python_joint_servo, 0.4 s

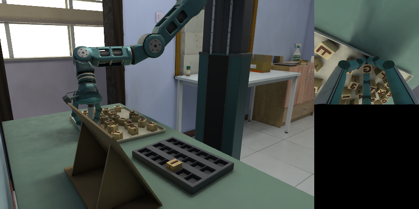R joints 21 38 50 33 -90 80, 572 -141 32, 4 -13 -99, -23 -97 12, 21, tips 0 -10 153, 9 5 152, -32 19 153. Torso joints 701. Base. Camera 960 600 332, -69 -68 -27, -70 71 1
arm.servo_j([0.366, 0.670, 0.879, 0.583, -1.577, 1.404])
arm.gripper.move(0.021)
arm.move_thumb(0.000, -0.010, 0.153)
arm.move_index(0.009, 0.005, 0.152)
arm.move_middle(-0.032, 0.019, 0.153)
torso.move(0.701)
base.move(0.000, 0.000, 0.000)

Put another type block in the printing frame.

arm.servo_j([0.367, 0.664, 0.928, 0.583, -1.612, 1.428])
arm.gripper.move(0.006)
arm.move_thumb(0.000, -0.007, 0.151)
arm.move_index(0.005, 0.003, 0.150)
arm.move_middle(-0.019, 0.011, 0.149)
